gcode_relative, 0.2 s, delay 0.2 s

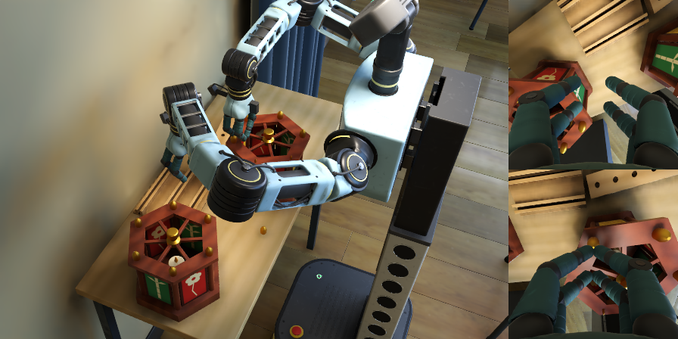R 390 45 221, 0 0 -100, -11 -99 0, 0, tips 19 -7 131, 19 8 131, -19 6 131, -19 -8 131. L 444 240 245, 0 0 -100, -48 -88 0, 28, tips 18 22 131, 19 -22 131, -19 -22 131, -19 22 131. Base. Camera -65 1085 1285, 25 -64 -73, -92 -39 2

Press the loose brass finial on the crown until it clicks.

T1 G91 G1 X0.4 Y0.1 Z-3.2 A0.0 B0.0 C0.0 S0.3
T1 M100 (thumb) 0.0 -5.0 3.1
T1 M100 (index) 0.0 8.2 4.9
T1 M100 (middle) 0.0 8.8 5.8
T1 M100 (ring) 0.0 -7.9 4.9
T2 G91 G1 X0.0 Y0.0 Z0.0 A0.0 B0.0 C0.0 S27.5
